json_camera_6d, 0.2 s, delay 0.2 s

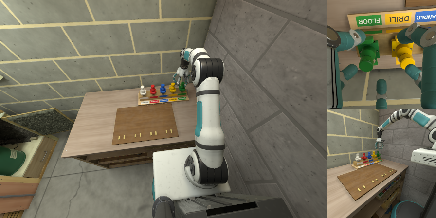R 154 -234 950, -1 56 83, -64 -64 43, 80, tips 0 -48 146, 45 -15 146, 28 39 146, -28 39 146, -46 -15 146. Base. Head -7 54. Camera 876, 0 -58 -81
{"arm": {"position": [0.154, -0.234, 0.950], "rotation": [-0.766, 0.529, -0.365, -0.643, -0.637, 0.426], "gripper": 0.080, "thumb": [0.000, -0.048, 0.146], "index": [0.045, -0.015, 0.146], "middle": [0.028, 0.039, 0.146], "ring": [-0.028, 0.039, 0.146], "little": [-0.046, -0.015, 0.146]}, "base": [0.000, 0.000, 0.000], "head": [-0.120, 0.948]}

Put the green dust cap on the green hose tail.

{"arm": {"position": [0.108, -0.170, 0.891], "rotation": [-0.738, 0.550, -0.391, -0.675, -0.606, 0.421], "gripper": 0.080, "thumb": [0.000, -0.048, 0.146], "index": [0.046, -0.015, 0.146], "middle": [0.028, 0.039, 0.146], "ring": [-0.028, 0.038, 0.146], "little": [-0.046, -0.015, 0.146]}, "base": [0.000, 0.000, 0.000], "head": [-0.120, 0.948]}
